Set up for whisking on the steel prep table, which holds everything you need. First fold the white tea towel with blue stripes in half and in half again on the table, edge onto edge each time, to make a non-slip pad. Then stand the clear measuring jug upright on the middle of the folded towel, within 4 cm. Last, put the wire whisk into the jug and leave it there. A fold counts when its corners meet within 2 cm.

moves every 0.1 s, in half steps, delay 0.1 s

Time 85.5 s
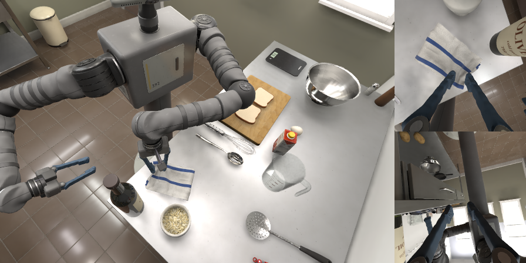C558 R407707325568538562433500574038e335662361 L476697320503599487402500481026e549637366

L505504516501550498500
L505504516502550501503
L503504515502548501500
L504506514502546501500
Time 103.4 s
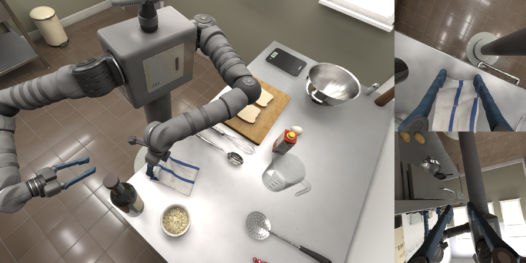C558 R407707325568538562433500574038e335662361 L471707327484599502540505591073e553633368

L497492501494504503500
L496482500501504498500
L487468490509504496500
L478454483512506495500
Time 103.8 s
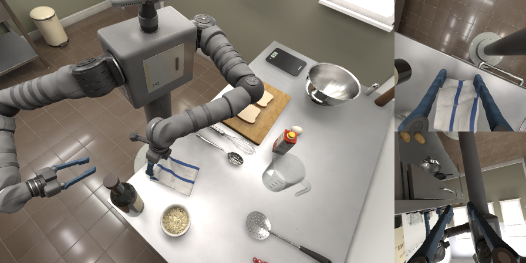C558 R407707325568538562433500574038e335662361 L471705327483599499542508590073e553631368

L470448472512506495500
L468450468509506496500
L473464475506504497500
hold
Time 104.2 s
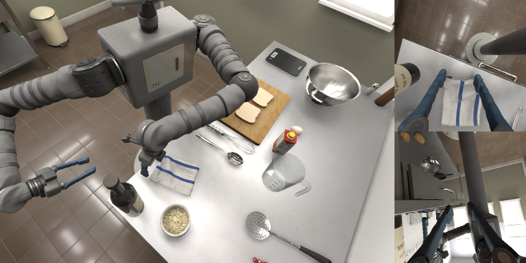C558 R407707325568538563433500574038e335662361 L467698323486599506545501589073e544625365

hold
hold
L500498500
hold
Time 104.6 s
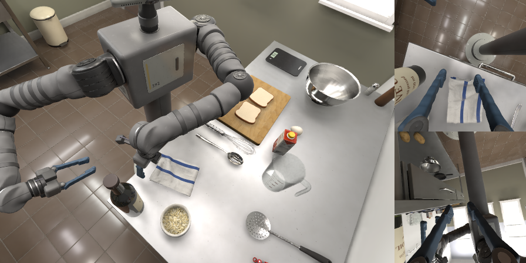C558 R407707325568538562433500574038e335662361 L465696321486599507545500589073e542625365

L503498499
L513492501e513502505
L531482502498498499497
L557466505498496499500
L584452506497494498496
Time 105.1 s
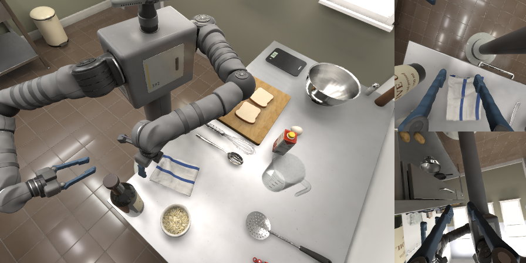C558 R407707325568538562433500574038e335662361 L469694322487599506545500589073e546624366

L604440508495492497500
L616432510495490497495
L622428511495490497500
L624428512495490497500
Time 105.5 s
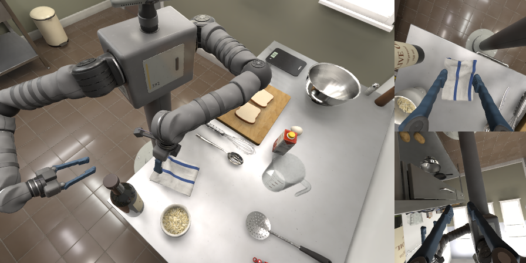C558 R407707325568538562433500574038e335662361 L486684323488599502540503591067e559617374

L627428511495490497500
L627430511495490497496
L629434511495490497500e572464572
L631440512497488496500
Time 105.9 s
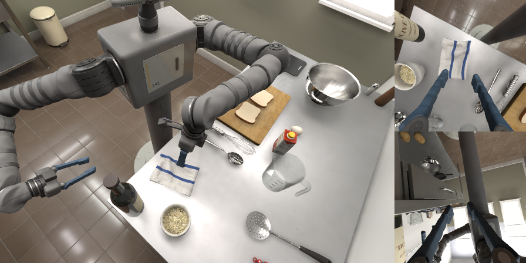C558 R407707325568538562433500574038e335662361 L506672325489599498535506593063e573609385

L636448512496488495500
L638456511496488495496
L640466512495488497500
L643472511495488497500
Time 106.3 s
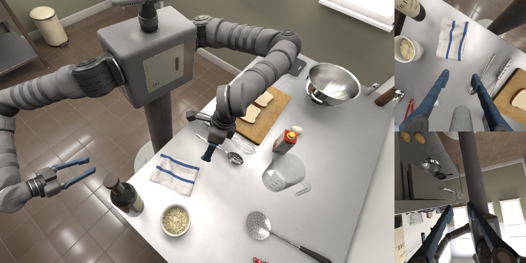C558 R407707325568538562433500574038e335662361 L528665326490599495529508595059e583606397

L643482511493488496500
L644490512494488494496
L644498512494488494500
L644504512494488494500
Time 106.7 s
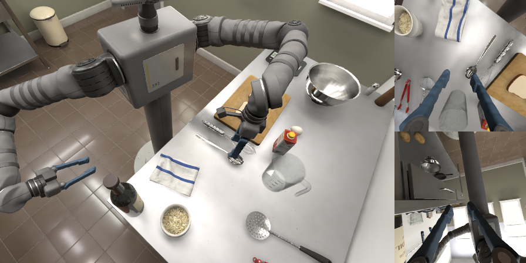C558 R407707325568538562433500574038e335662361 L550663328493599491523511597055e591605409

L644508512493488496500
L644508512493488496497
L644510512493488496500
L644510512493488496500
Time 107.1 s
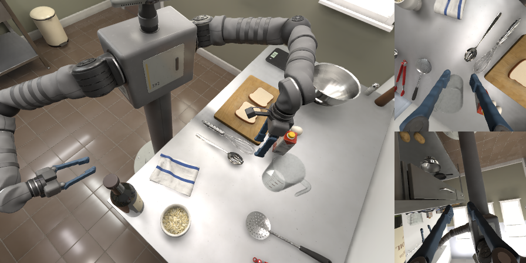C558 R407707325568538562433500574038e335662361 L573664330495599487517514598052e596607419

L637510513493488496500
L625508510496490495500
L598506509496492495500
L570504507497494496500
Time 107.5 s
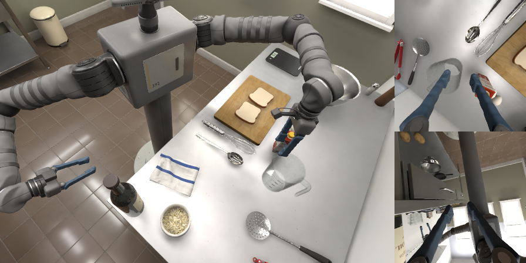C558 R407707325568538562433500574038e335662361 L593665331497599483512517598052e599609425

L539504504
L520502502
hold
hold
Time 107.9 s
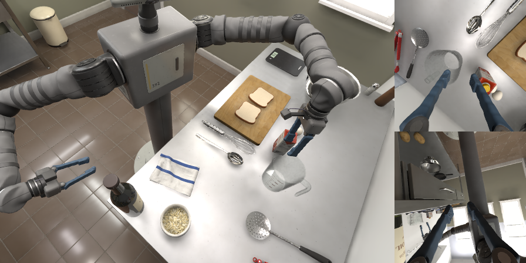C558 R407707325568538562433500574038e335662361 L598666332498599483510517598052e599609426

hold
hold
L501518494
L503538486500500500486
L504558481
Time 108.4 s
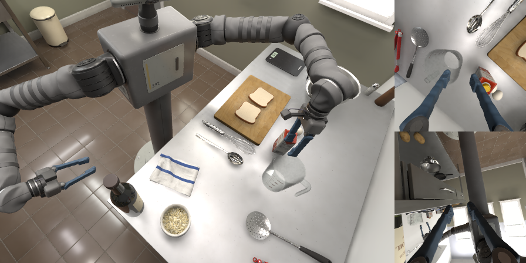C558 R407707325568538562433500574038e335662361 L598668331499598483510517598052e599610426

L503566483500500500474
L502566485
L500558488
L500542491
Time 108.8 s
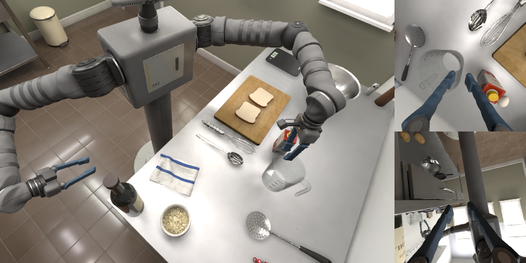C558 R407707325568538562433500574038e335662361 L599678329499599483510517598026e600616423

hold
hold
L500502500500500500474
hold
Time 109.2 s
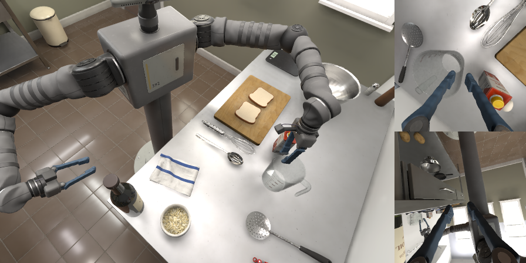C558 R407707325568538562433500574038e335662361 L599681328499599483510517598026e600617423

hold
hold
hold
hold
hold
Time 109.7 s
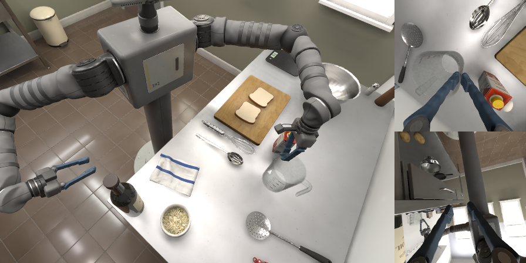C558 R407707325568538562433500574038e335662361 L599681328499599483510517598003e600617423

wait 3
L488480500
L472458500
L452430500
L433416501
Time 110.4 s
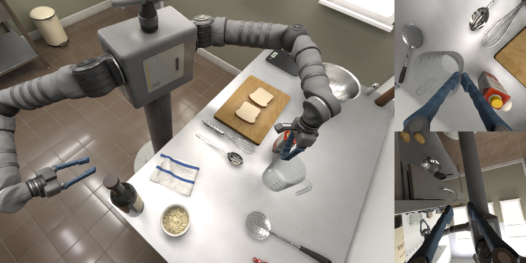C558 R407707325568538562433500574038e335662361 L596677328499599483510517598003e599614423

L408422504
L388436504
L367458503
L356476504e486488472
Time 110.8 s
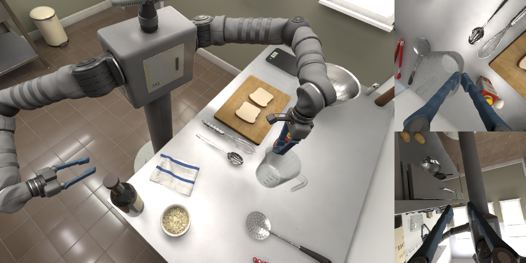C558 R407707325568538563433500574038e335662361 L582666329499599483510517598003e597608421

L348488504499500502500
L346494505
L346496505
L346496505
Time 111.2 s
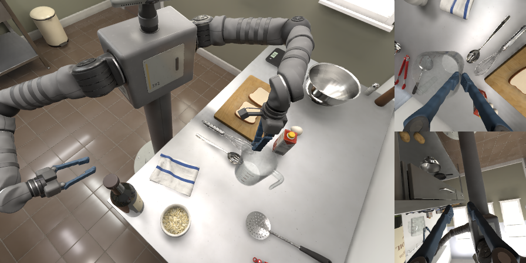C558 R407707325568538563433500574038e335662361 L558664329499598483510517598003e594606415

L346496505
L346496505
L344496504
L346498505
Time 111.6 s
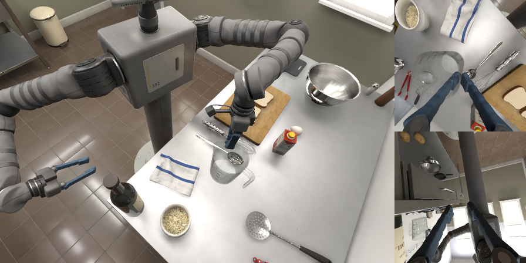C558 R407707325568538563433500574038e335662361 L534663330499599483510517598003e587604404

L353502505
L362508505
L377518502
L393528502
